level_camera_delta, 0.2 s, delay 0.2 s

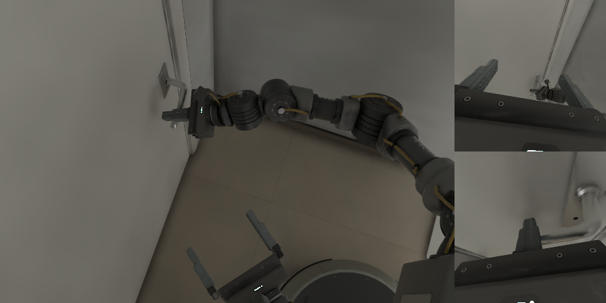R -120 1417 447, -89 45 7, 7 -1 100, 0. L 11 1035 112, -54 6 84, 84 6 53, 110. Camera 2403, 2 97 24, 100 -2 0

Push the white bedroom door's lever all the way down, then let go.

R486473498499501499500 L498502506499500500500
